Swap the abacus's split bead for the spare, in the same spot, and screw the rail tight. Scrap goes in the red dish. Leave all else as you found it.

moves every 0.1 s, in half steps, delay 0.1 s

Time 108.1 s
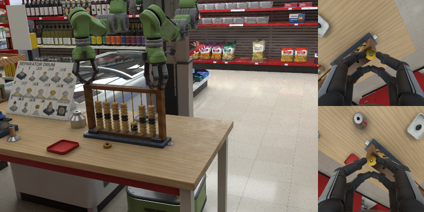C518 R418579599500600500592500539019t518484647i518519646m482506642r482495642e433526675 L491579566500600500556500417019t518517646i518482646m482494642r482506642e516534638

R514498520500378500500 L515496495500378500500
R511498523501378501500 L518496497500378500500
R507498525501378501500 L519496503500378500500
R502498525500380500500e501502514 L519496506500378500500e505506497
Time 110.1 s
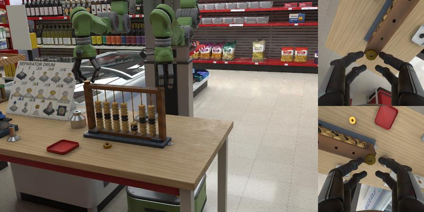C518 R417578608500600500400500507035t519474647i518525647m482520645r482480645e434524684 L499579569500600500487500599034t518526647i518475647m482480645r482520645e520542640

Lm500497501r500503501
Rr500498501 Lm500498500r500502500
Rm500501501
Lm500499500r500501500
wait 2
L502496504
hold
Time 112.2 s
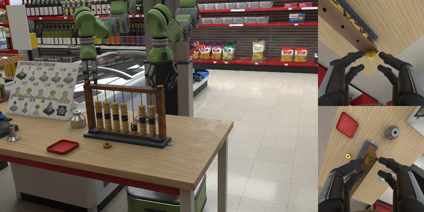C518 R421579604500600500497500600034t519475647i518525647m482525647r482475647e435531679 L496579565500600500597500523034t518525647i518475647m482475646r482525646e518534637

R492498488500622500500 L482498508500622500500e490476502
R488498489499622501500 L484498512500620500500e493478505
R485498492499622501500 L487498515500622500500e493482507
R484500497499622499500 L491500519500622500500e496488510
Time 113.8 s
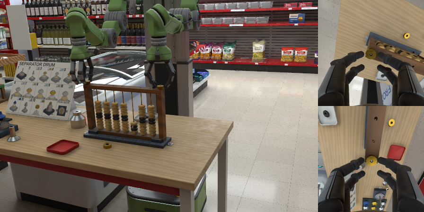C518 R413579606500600500460500408028t519478647i518522647m482522647r482478647e430544676 L495579574500600500402500521028t518522647i518477647m482477646r482523646e520523647

R503498505500518500500t500502499i500497499m500498499r500502499 L503496503500518500500t500499500i500501500m500503500r500497500
R496500499500454500500t500506497i500490496m500492497r500508497 L495498506500454500500t501500500m500504500r500496500
R492498491500406500500t500510495i500483493m500487494r500514494 L486498506500406500500t500501500i500499500m500503501r500498501
R494498486500382500500t500512495i500479491m500484493r500516493 L482498505500382500500t500498499i500503499m500501500r500499500
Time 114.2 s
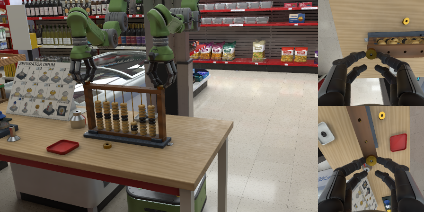C518 R413579606500600500445500417022t519482647i518520647m482516646r482484646e431544677 L496579573500600501407500538024t518520647i518480647m482483646r482517646e520523647

R498496485500378500500i500479492 L480498501500378500500t500492497i500510496m500507497r500493497
R505496486500378500500t499512496m500493498r500507498 L483498498500378500500t500488496i500517494m500513494r500486494
R509496487500378500500r500506498e499488492 L486498495500378500500t500487496i500519493m500515494r500485494e488508484
R512496489500378500500 L490498491499378499500m500510496
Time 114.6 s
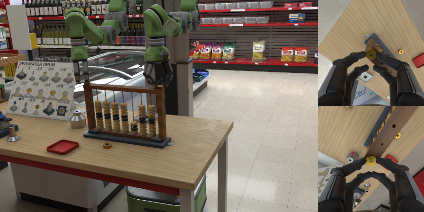C518 R412579602500600500528500404020t519483646i518519646m482506642r482494642e430539674 L492579573500600501412500453021t518518646i518481646m482490644r482510644e518528645

R514496491500378500500m500494497 L491498489500378500500t500487496
R518496495500378500500 L495498488500378500500
R520498499500378500500 L499498486500378500500
R521498503500378500500 L505498486500378500500
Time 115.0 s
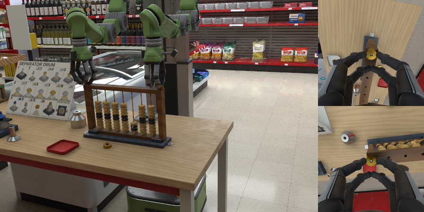C518 R415579600500600500593500462020t518483646i518519647m482506643r482494642e431536673 L490579570500600500481500402020t518518646i518482646m482494642r482506642e516530642

R520498507500378500500 L508498488500378500500
R519498512500378500500 L512498489500378500500
R518496516500378500500 L514498491500378500500
R515496519500378500500 L517498496500376500500
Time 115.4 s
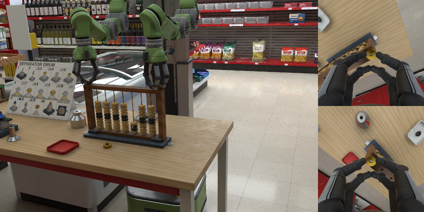C518 R419579600500600500587500549020t518482647i518518647m482506643r482494642e433534674 L491579566500600500565500424020t518518646i518482646m482494642r482506642e516532638

R511498521500378500500 L520498499500376500500
R507498522500378500500t501514494i499482493 L519498503500378500500
R503498524501378499500 L519498506500378500500
R499498523501380499500 L518498510500378500500
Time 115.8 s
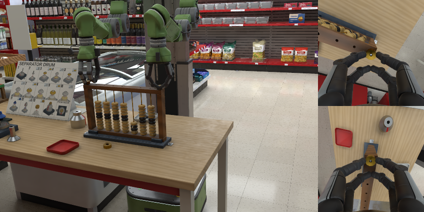C518 R421579603500600500516501599020t518482647i518517646m482506643r482494642e435531678 L495579564500600500600500504020t518518646i518482646m482494642r482506642e518535636

R494498522500380500500 L516498515500378500500
R490498520500378500500 L514498518500380500500
R487498518500378500500 L511498521500378500500
R485496514500378500500e495466506 L507498522500378500500
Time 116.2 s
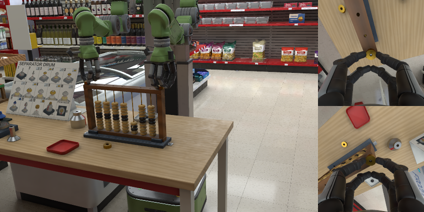C518 R420579607500600500433500574020t519482646i518518647m482506643r482494642e435528682 L498579566500600500560500580020t518518646i518482646m482494642r482506642e519539637

R485498511500386500500t499510496i499486495m500495498r500505498e495480503 L503498521500388500500t500491496i500514495m500504498r500496498
R491498508500428500500t500503499i500495498m500498499r500502499e496498499 L500498516500428500500t500497499i500505499m500502500r500498500
R496498504500472500500t500499500i500500499m500501500r500499500 L501498508t500501500i500499500m500499500r500501500
Rt500498500i500501500m500501500r500499500 Lt500501500i500499500m500499500r500501500
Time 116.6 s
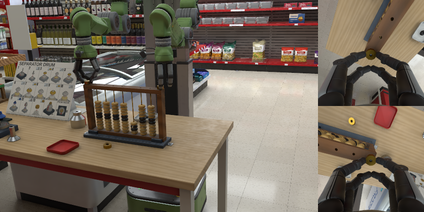C518 R417579608500600500400500509021t519482646i518519647m482506643r482494643e434525684 L499579570500600500488500599021t518518646i518481646m482494642r482506642e520543639

Rt500498500i500501500m500502500r500498500 Lt500502500i500499500m500498500r500502500
Rt500498500i500502500m500502500r500498500 L500498503500500500500t500502500i500498500m500498500r500502500
Rt500495500i500505500m500508501r500492501 Lt500506500i500495500m500492501r500508501
R500498503i500505500m500513503r500487503 Lt500505500i500494499m500487502r500513502
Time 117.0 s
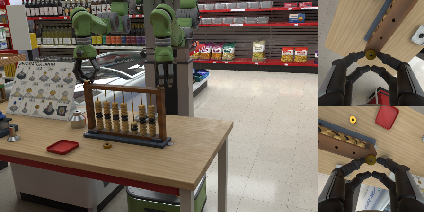C518 R417579608500600500400500506026t519479647i518521647m482509643r482491643e434525684 L499579570500600500487500599026t518521646i518478647m482491643r482509643e520543639

Rt499497500m500513503r500487503 Li500496500m500487503r500513503
Rm500510502r500490502 Li500499500m500490502r500510502
R503498503499510501500r500494501 L500496503500508500500i500501500m500494502r500506502
R507498501499550501500m500503501 L501496496500550500500
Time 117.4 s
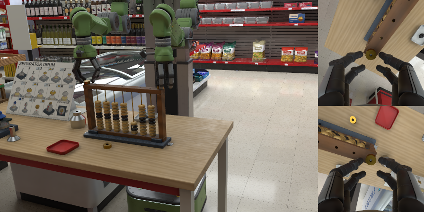C518 R417578608500600500400500507034t518475647i518525647m482522646r482478646e434525684 L499579570500600500487500599035t518525646i518474646m482478646r482522646e520543639

R514498499500594500500r500498501 L499498489500596500500i500501500
R517498493500618500500 L496498486500618500500
R515500489500622500500 L492498488500620500500r500501500
R511500488500622500500 L488498489499620501500
